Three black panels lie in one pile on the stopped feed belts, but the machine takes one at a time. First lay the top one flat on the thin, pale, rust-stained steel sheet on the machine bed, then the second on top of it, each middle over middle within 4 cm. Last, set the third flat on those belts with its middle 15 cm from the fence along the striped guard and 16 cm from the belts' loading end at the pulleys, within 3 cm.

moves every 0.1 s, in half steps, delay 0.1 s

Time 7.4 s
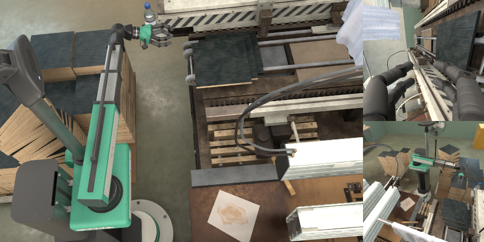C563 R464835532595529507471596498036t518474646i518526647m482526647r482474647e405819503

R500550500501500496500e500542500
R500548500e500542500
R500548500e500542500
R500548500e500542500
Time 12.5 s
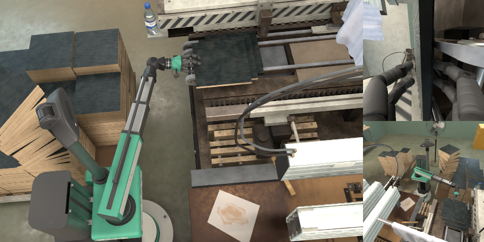C563 R498895535598516507484599499032t518476646i518524647m482524647r482476647e432885506

Rt500504501i500494500m500494500r500506500
Rt500504501i500494500m500494500r500506500
Rt500505500i500494500m500494500r500506500
Rt500506500i500494500m500494500r500506500
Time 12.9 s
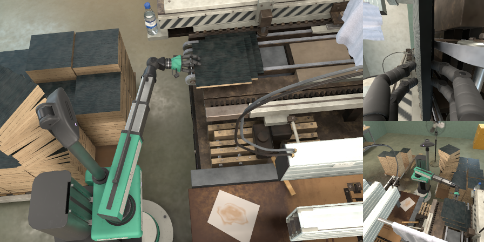C563 R497895535598516507484599499020t518481647i518517647m482517647r482483647e432885506

Rt500506500i500494500m500494500r500506500
Rt500506500i500499500m500497500r500501500
Rt500506498i500491497m500491497r500509497
Rt500516491i500475487m500475487r500525487
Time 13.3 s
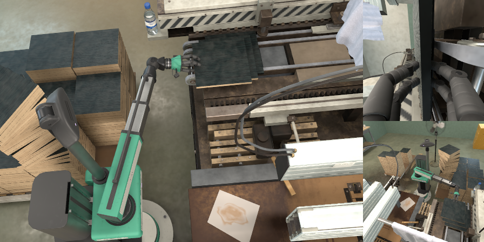C563 R497895535598516507484599499012t518486648i518514647m482514648r482486647e432885506

Rt500526485i500462476m500462476r500538476
R500498500t500529483i500459472m500459472r500541472
R500486500502500493500r500540473
R502474499502500487500t500527484m500459472r500539474
